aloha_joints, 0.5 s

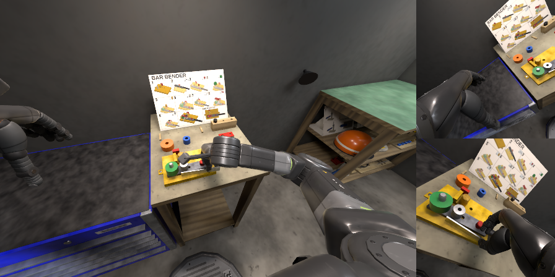R joints 55 38 -57 132 -148 105 -107, 413 -125 69, 3 3 -100, 100 -9 2, 18, tips 15 30 125, 23 63 125, 7 63 125, -10 41 66, -21 39 60. L joints 98 56 -49 130 85 -111 67, 362 219 301, 0 -1 -100, -100 0 0, 96, tips 15 13 123, 21 -106 124, 4 -106 125, -12 -107 121, -28 -103 103. Torso joints 283. Base. Head -17 40. Camera 97 -24 519, 70 -23 -68, -29 -96 2
[1.709, 0.979, -0.857, 2.270, 1.481, -1.934, 1.169, 1.00, 0.015, 0.013, 0.123, 0.021, -0.106, 0.124, 0.004, -0.106, 0.125, -0.012, -0.107, 0.121, -0.028, -0.103, 0.103, 0.956, 0.658, -1.002, 2.305, -2.591, 1.838, -1.863, 0.19, 0.015, 0.030, 0.125, 0.023, 0.063, 0.125, 0.007, 0.063, 0.125, -0.010, 0.041, 0.066, -0.021, 0.039, 0.060, 0.283, 0.000, 0.000, 0.000, -0.300, 0.700]

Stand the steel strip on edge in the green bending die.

[1.709, 0.979, -0.857, 2.270, 1.482, -1.934, 1.169, 1.00, 0.015, 0.013, 0.123, 0.021, -0.106, 0.124, 0.004, -0.106, 0.125, -0.012, -0.106, 0.122, -0.028, -0.104, 0.102, 0.983, 0.649, -1.054, 2.278, -2.587, 1.853, -1.829, 0.18, 0.015, 0.031, 0.125, 0.023, 0.062, 0.125, 0.007, 0.063, 0.125, -0.010, 0.041, 0.066, -0.021, 0.039, 0.060, 0.283, 0.000, 0.000, 0.000, -0.300, 0.700]
